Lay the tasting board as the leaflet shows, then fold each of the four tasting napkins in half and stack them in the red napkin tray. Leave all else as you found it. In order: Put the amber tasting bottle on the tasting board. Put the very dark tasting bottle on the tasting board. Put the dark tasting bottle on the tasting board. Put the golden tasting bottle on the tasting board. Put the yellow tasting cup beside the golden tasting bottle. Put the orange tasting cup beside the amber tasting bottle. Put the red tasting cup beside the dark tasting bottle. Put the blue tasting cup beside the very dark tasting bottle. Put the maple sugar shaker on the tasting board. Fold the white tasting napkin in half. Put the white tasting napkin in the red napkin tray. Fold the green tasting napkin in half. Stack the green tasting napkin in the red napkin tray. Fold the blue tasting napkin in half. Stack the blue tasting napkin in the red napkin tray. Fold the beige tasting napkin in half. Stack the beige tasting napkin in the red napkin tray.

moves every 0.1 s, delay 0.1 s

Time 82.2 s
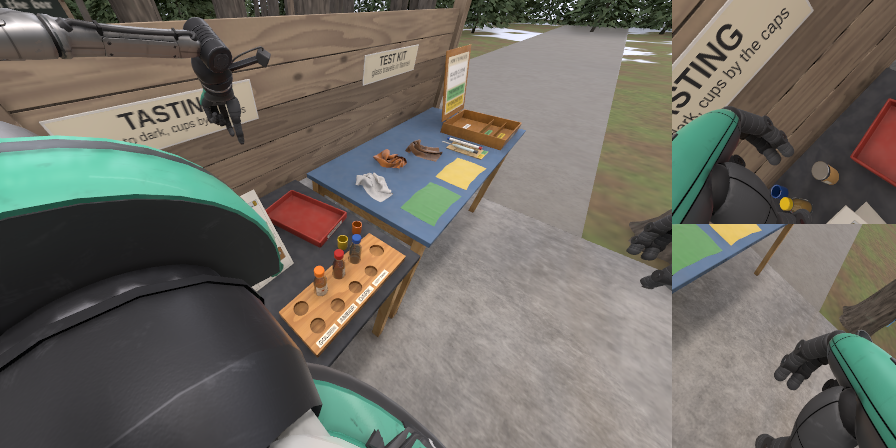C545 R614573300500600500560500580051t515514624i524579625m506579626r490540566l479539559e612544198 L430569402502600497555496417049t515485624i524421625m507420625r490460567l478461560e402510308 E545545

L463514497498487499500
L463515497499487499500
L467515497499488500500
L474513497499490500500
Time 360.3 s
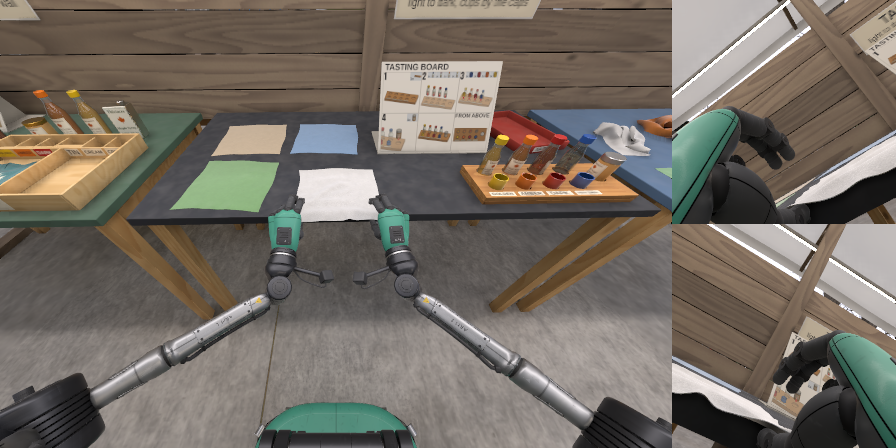C547 R525610363482542589500409542041t515519624i524574625m506574625r490540566l479540559e588599246 L474611362505542591500591458040t515480624i523425625m506426625r490459566l479461560e408597254 E500538

R500502499t500504500i500495500m500495500 L501502499t500497500i500505500m500505500
R499502499t500504500i500495500m500495500 L501502499t500496500i500505500m500505500
R500502499t500505500i500495500m500495500 L500502500t500496500i500505500m500505500
R500502499t500505500i500495500m500495500 L500502500t500496500i500505500m500505500
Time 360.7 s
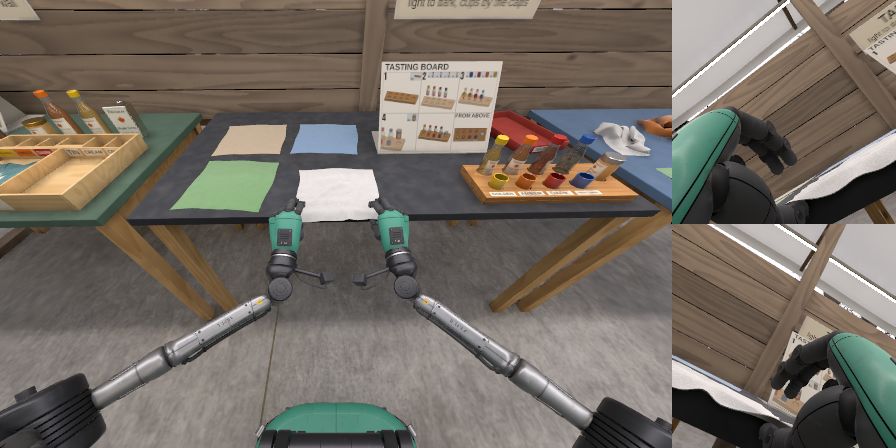C547 R525611363482542589500409542030t515523625i524568625m506568625r490540566l479540559e587599246 L474612362505542591500591458030t515477624i523432625m506432625r490459566l479461560e408597254 E500538

R500502499t499505500i500495500m500495500 L500502500t500496500i500505500m500505500
R500502500t499505500i500495500m500495500 L500502499t500496500i500505500m500505500
R500502500t500505500i500495500m500495500 L500502499t499496500i500505500m500505500
R500502499t500505500i500495500m500495500 L500502500t499496500i500505500m500505500
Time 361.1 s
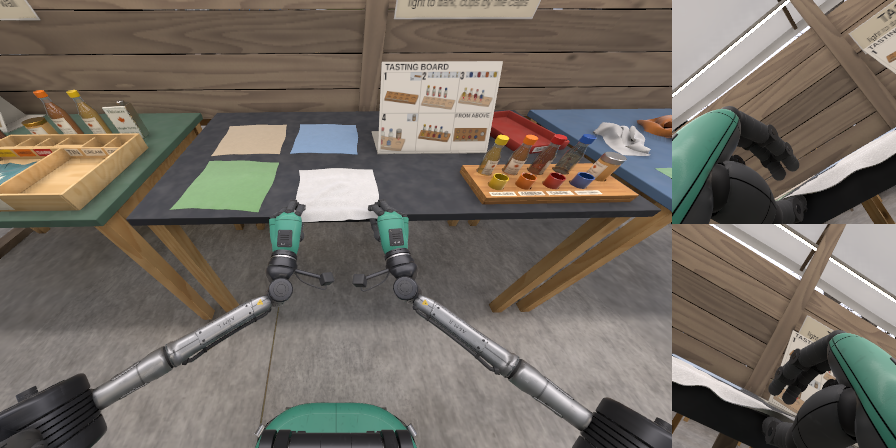C547 R525612363482542589500409542017t515529625i524562625m506562625r490540566l479540559e587599246 L474613362505542591500591458019t516472624i523438626m506438625r490459566l479461560e408597253 E500538

R500502499t500505500i500495500m500495500 L500502500t500496500i500506500m500505500
R500502499t500505500i500495500m500495500 L500502500t500495500i500506500m500505500
R500502500t500505500i500494500m500495500 L500502499t500495500i500506500m500505500
Rt500505500i500494500m500495500 Lt500495500i500506500m500505500
